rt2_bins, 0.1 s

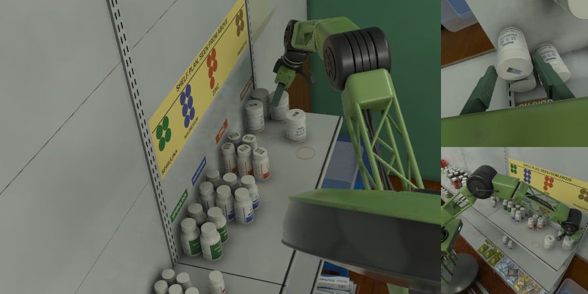R 1063 -152 82, 25 24 -94, -69 72 0, 69. Base. Camera -385 528 1145, 75 -24 -61, -38 -92 -11

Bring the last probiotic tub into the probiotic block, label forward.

0 128 128 134 128 128 128 80 128 128 128
